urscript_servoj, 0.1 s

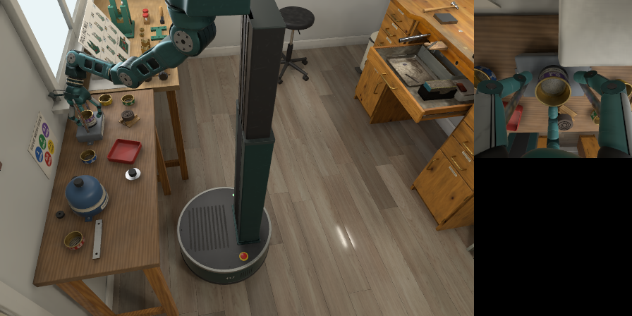R joints 32 44 48 40 -94 88, 559 -222 84, 1 -1 -100, -47 -88 0, 77, tips 0 -47 152, 41 24 152, -40 23 152. Torso joints 775. Base. Camera 83 871 1048, -10 -63 -77, -99 13 2
servoj([0.5670, 0.7717, 0.8378, 0.6956, -1.6418, 1.5302])
rq_move(121)
set_thumb([0.000, -0.047, 0.152])
set_index([0.041, 0.024, 0.152])
set_middle([-0.040, 0.023, 0.152])
set_torso([0.775])
set_base([0.000, 0.000, 0.0000])

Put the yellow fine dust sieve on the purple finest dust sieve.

servoj([0.5671, 0.7670, 0.8961, 0.6989, -1.6829, 1.5646])
set_thumb([0.000, -0.048, 0.152])
set_index([0.041, 0.023, 0.152])
set_middle([-0.041, 0.023, 0.152])
set_base([0.000, 0.000, -0.0006])
